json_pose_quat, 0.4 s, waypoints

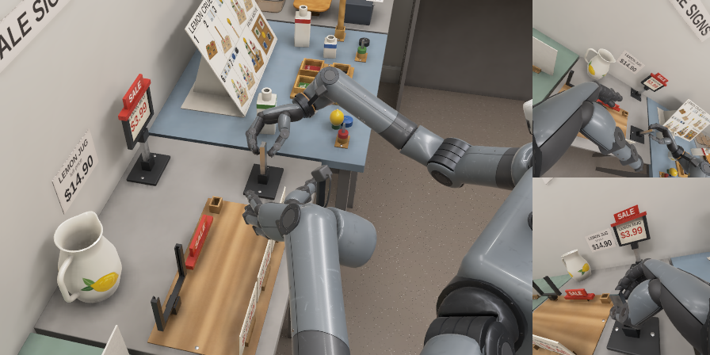R 693 -106 106, -28 80 -54, 92 39 10, 24, tips 18 27 123, 25 68 125, 6 67 125, -14 64 121. L 441 143 320, 50 -79 -36, -70 -61 37, 96, tips 17 13 122, 29 -106 123, 6 -107 125, -18 -107 121. Camera 7 713 1059, 46 -55 -70, -77 -63 -1
{"right": {"position": [0.693, -0.106, 0.106], "rotation": [0.374, -0.463, -0.745, -0.301], "gripper": 0.024, "thumb": [0.018, 0.027, 0.123], "index": [0.025, 0.068, 0.125], "middle": [0.006, 0.067, 0.125], "ring": [-0.014, 0.064, 0.121]}, "left": {"position": [0.441, 0.143, 0.320], "rotation": [0.369, 0.788, -0.243, 0.428], "gripper": 0.096, "thumb": [0.017, 0.013, 0.122], "index": [0.029, -0.106, 0.123], "middle": [0.006, -0.107, 0.125], "ring": [-0.018, -0.107, 0.121]}}

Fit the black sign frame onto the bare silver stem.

{"right": {"position": [0.692, -0.107, 0.113], "gripper": 0.032, "thumb": [0.017, 0.022, 0.124], "index": [0.026, 0.071, 0.124], "middle": [0.006, 0.071, 0.124], "ring": [-0.015, 0.071, 0.121]}}
